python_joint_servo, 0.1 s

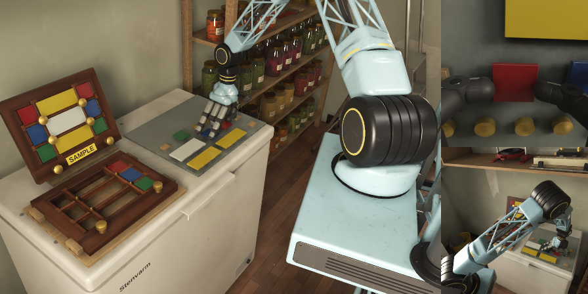R joints 60 55 23 97 -28 35 -97, 561 -464 874, 1 6 -100, 27 96 6, 39, tips 0 -33 158, 30 117 164, 0 30 160, -30 118 163. Torso joints 621. Base. Camera 141 690 1649, 28 -76 -58, -93 -37 4
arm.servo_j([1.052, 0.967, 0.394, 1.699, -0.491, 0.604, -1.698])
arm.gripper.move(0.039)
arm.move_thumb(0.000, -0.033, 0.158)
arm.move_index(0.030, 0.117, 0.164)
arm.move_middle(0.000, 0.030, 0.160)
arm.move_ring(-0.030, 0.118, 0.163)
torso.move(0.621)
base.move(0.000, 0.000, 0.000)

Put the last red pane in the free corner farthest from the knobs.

arm.servo_j([1.056, 0.964, 0.399, 1.699, -0.488, 0.609, -1.703])
arm.gripper.move(0.025)
arm.move_thumb(0.000, -0.028, 0.156)
arm.move_index(0.030, 0.118, 0.163)
arm.move_middle(0.000, 0.024, 0.158)
arm.move_ring(-0.030, 0.118, 0.162)
